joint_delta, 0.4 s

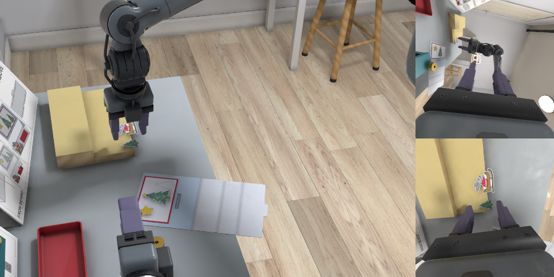R joints 46 58 -63 76 -73 -30 3, 471 -495 66, 4 -20 -98, -99 -12 -2, 52. L joints 57 29 -93 78 3 41 -32, 512 -80 242, -1 -100 0, 0 0 100, 41. Torso joints 699. Camera 550 529 911, -19 -74 -65, -97 23 2

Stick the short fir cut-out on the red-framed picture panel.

R507483502462487499523500
